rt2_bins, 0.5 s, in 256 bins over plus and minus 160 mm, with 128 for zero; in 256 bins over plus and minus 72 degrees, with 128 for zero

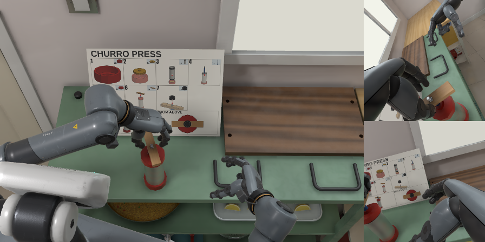R 443 -147 202, 6 76 -65, 100 -9 -1, 88, tips 17 -5 123, 28 99 125, 6 99 125, -13 40 66. L 469 57 239, 0 1 -100, -54 84 1, 36, tips 17 -20 123, 26 -73 125, 6 -73 125, -13 -40 67. Base. Camera -59 -193 1223, 52 17 -84, 31 -95 0

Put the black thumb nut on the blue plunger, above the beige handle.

0 128 128 128 128 128 128 21 128 128 128 128 128 128 128 128 128 128 128 128 141 211 126 128 128 152 158 128 128 128 128 128 128 128 128 128 128 128 128 128 128 128
